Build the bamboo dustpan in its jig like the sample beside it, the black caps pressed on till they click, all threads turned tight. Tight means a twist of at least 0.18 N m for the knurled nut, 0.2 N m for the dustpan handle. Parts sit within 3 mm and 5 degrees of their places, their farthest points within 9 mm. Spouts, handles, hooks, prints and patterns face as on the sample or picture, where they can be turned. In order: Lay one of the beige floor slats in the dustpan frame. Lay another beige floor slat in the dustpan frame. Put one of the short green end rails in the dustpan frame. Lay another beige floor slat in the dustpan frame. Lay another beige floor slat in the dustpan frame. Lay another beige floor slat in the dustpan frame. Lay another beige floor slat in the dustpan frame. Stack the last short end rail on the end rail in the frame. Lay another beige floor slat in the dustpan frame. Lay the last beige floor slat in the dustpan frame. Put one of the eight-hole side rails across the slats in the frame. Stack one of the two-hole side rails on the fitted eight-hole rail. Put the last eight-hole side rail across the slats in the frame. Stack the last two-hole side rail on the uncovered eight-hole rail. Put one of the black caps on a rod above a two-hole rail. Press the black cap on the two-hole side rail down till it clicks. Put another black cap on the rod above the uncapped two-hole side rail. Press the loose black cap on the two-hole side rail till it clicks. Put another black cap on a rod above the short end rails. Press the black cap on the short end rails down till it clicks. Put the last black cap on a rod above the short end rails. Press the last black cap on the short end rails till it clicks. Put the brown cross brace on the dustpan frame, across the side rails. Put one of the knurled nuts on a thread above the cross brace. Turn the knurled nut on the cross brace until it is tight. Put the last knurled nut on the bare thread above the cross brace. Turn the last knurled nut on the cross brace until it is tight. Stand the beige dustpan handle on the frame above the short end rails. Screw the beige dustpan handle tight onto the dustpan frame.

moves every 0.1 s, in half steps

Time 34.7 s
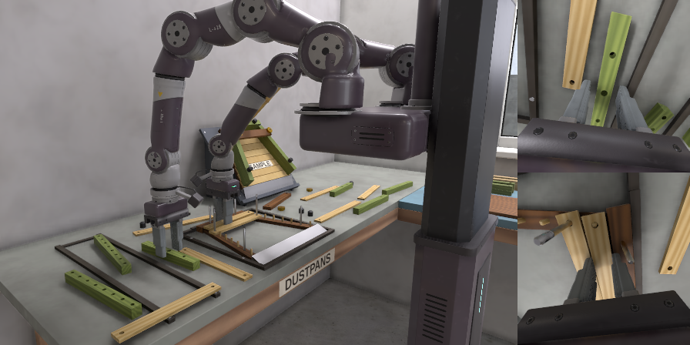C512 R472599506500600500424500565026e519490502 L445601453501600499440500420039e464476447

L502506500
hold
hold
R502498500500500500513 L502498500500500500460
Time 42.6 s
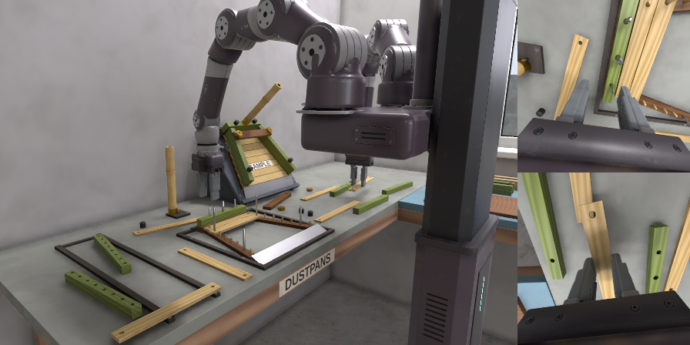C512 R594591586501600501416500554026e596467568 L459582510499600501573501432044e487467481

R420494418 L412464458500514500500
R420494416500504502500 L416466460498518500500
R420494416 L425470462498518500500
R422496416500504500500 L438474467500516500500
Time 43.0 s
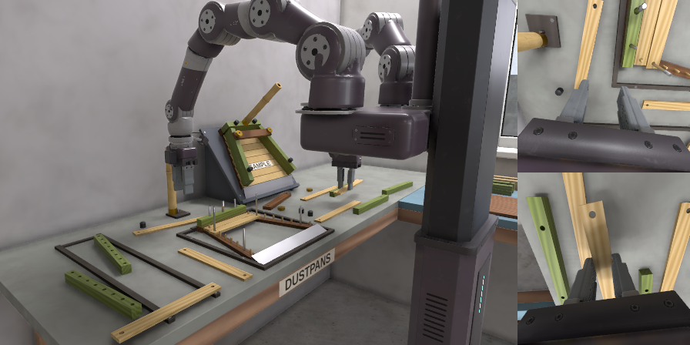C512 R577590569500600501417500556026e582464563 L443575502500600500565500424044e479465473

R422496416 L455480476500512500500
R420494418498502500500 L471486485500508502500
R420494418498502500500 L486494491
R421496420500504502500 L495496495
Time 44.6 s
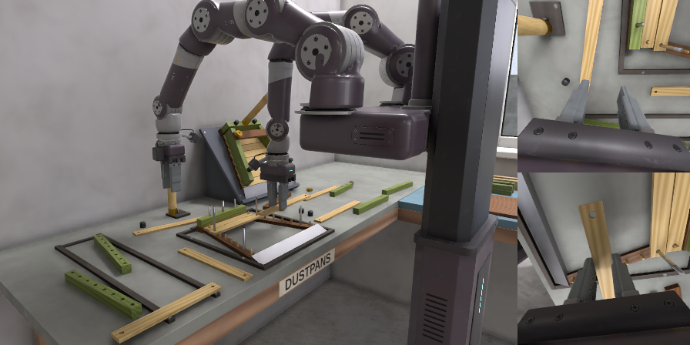C512 R511587502501600501422500563026e526462503 L437573499500600500561501421044e476464470

R417496421500502502500
R421502422500504502500
R431512430
R444524446498502500500
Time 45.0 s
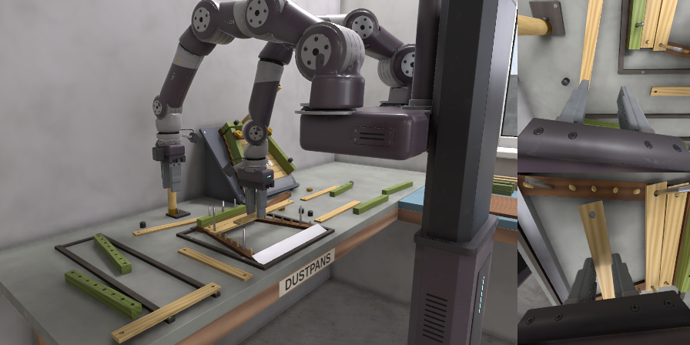C512 R496589487501600501424500565026e523466490 L437573499500600501561501421044e476464470

R462530465
R482528481498502502500
R495518493
hold
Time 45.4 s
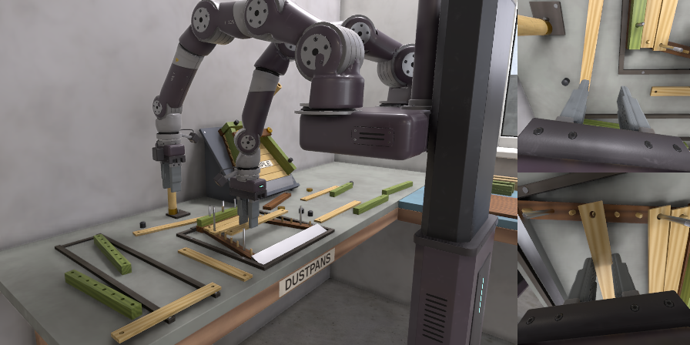C512 R492594483500600500424500565026e521473487 L437573499500600500561501421044e476464470

R502500500
L502498500
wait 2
R502498502
R505498503 L505498503
R505498503
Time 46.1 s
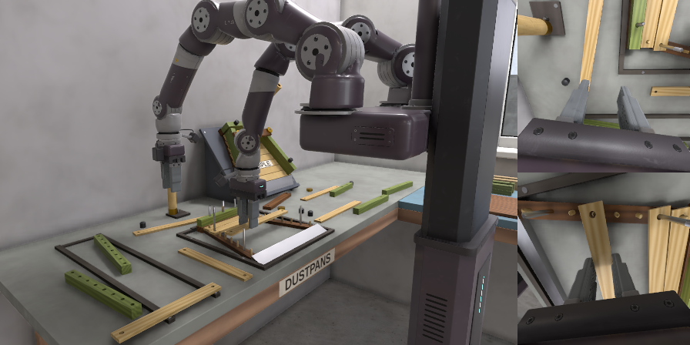C512 R492594483500600500424500565026e521473487 L437573499500600501561501421044e476464470

hold
hold
hold
R502506500498500502500
R502514502
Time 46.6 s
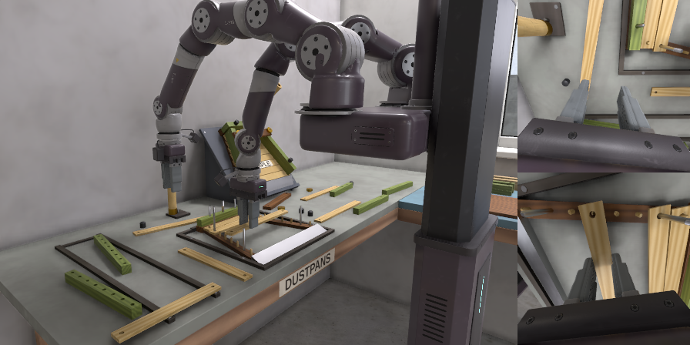C512 R492594483500600500424500565026e521474487 L437573499500600501561501421044e476465470

R502518502
R502518500
R502520500
R502518500
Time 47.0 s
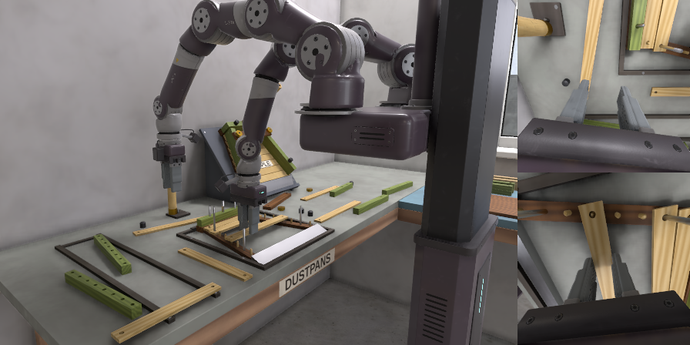C512 R492599483499600500424500565026e520478487 L437573499500600501561501421044e476465470

R504512501
R502502500
hold
hold
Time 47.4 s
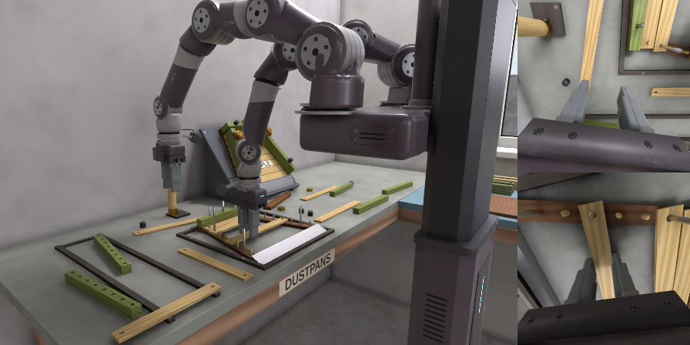C512 R492600483499600500424500565026e520479487 L437573499500600500561501421044e476465470

R502498500500500500513
hold
hold
R504498501
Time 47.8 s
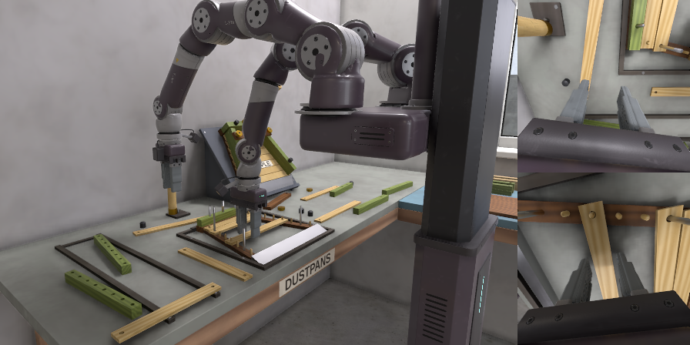C512 R492600483499600500424500565039e520479487 L437573499500600501561501421044e476465470

R504492501500500500505 L505500505
R502480502 L511506512500502500500
R512462510 L517516525
R529444525 L527530542
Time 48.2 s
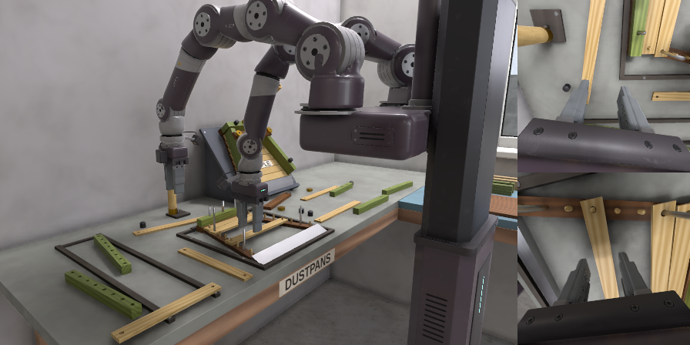C512 R493595485499600500424500565044e521475488 L439576503500600500560500420044e476466472

R550444545 L534540558498502500500
R568454564 L540546567
R577466579 L540544566
R578472584 L534538557
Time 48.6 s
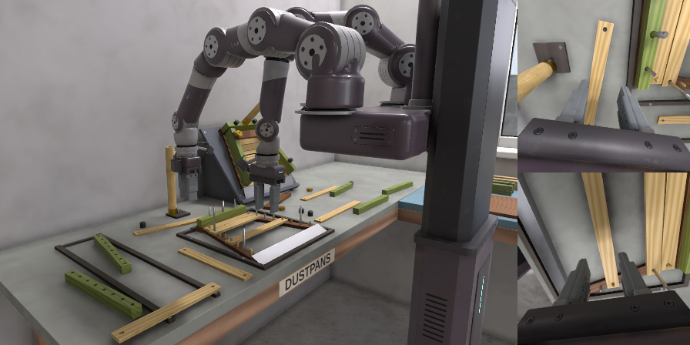C512 R506586499499600499424499565044e525463497 L446585516500600499560499420044e480477480

R573476589502498498500 L524528540
R565476593 L517518525
R558474597 L509508515
R552474600
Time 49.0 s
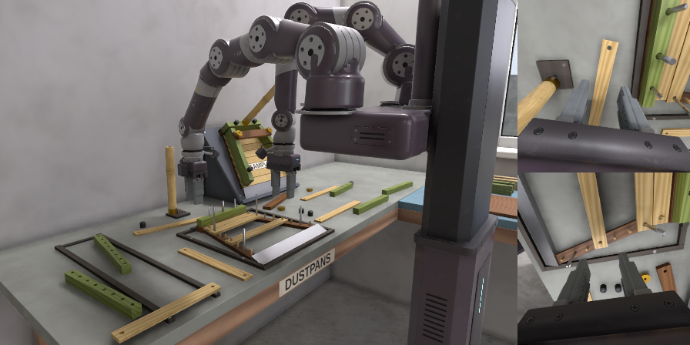C512 R519581518499600500424500565044e531456513 L449589521500600499560500420044e483483483

R547476605500500500500 L502500500500502500500
R540476606
R532476608 L502498498500500500500
R528476609
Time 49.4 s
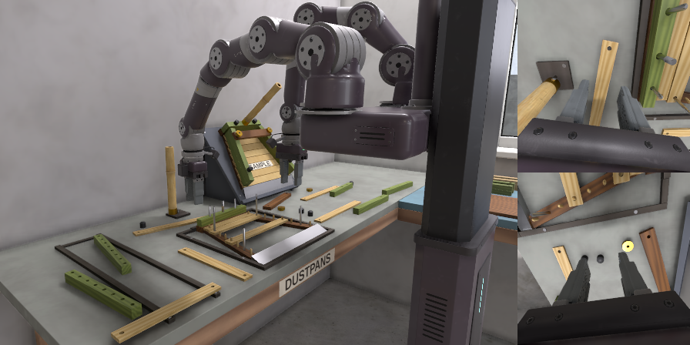C512 R526577540499600499424500565044e540452530 L449589521500600499559499419044e483484483

R524478599
R519482584
R513486565
R509490543 L502498498
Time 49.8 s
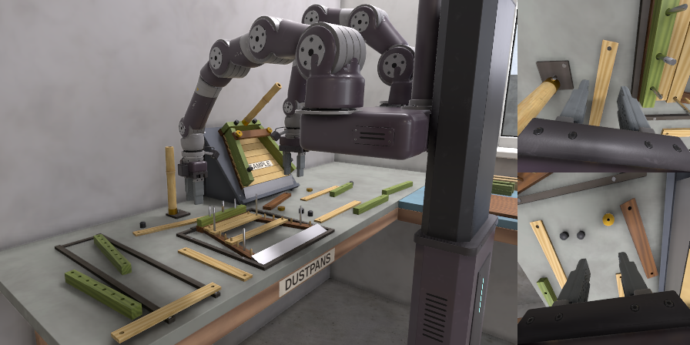C512 R530573557499600500424500565044e548451540 L449589521500600499559499419044e483483483

R505492524
hold
hold
hold
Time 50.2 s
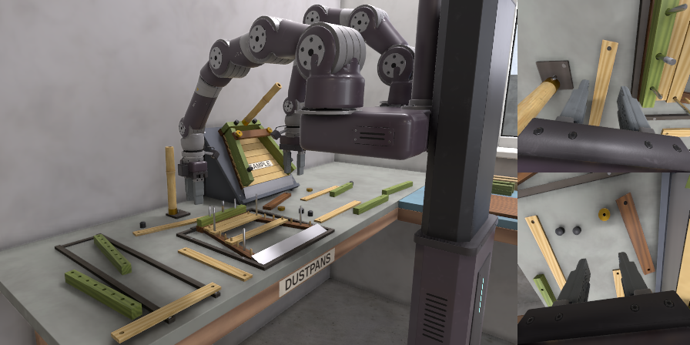C512 R530573559499600500424500565044e549450541 L449589521500600499559499419044e483483483

hold
hold
R500500498
R499500496 L499498496
hold
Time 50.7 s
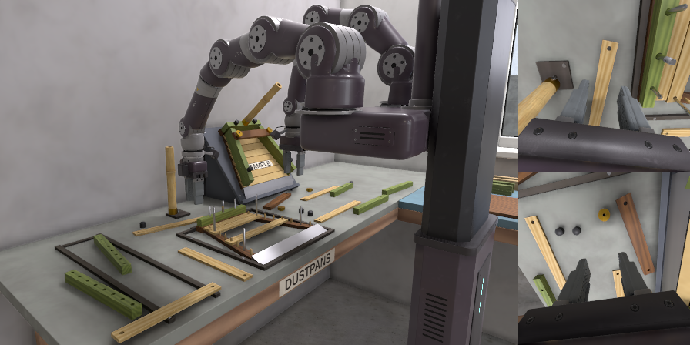C512 R530573559499600500424500565044e548451541 L449589521500600499559499419044e483483483

hold
hold
L499506496
L495516493
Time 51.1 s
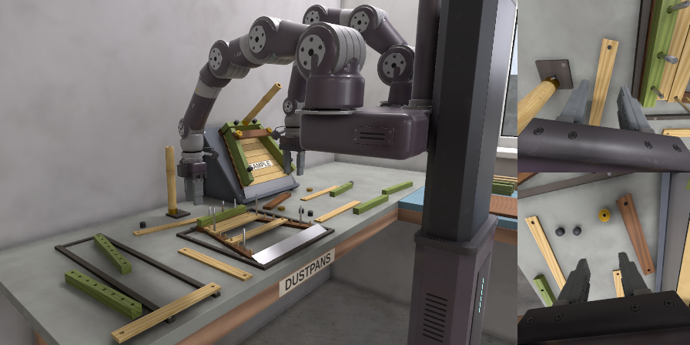C512 R530573558499600500424500565044e548451541 L448590521500600499559499419044e483484483

L489534488
L485548487500498500500
L490554490
L495548495
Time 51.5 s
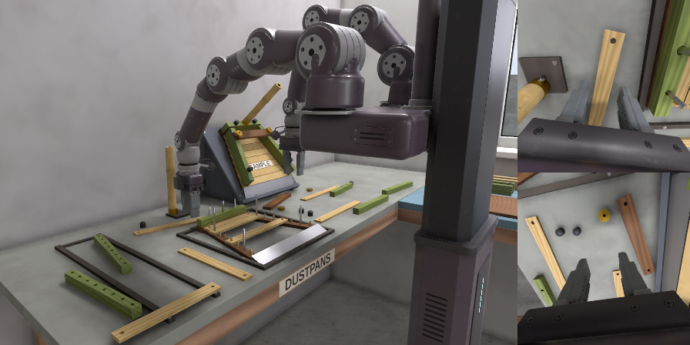C512 R529573558499600500424500565044e548451541 L446600519500600499560499420044e481494482

L500534498
L502520500
L502508500
hold
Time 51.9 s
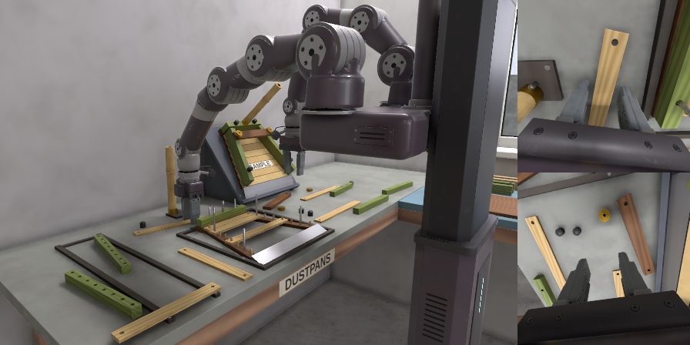C512 R530573558499600500424500565044e548451541 L446604519500600499560499420044e481500482

hold
hold
L502496498500500500460
L502496498500500500460
L502498498500500500464
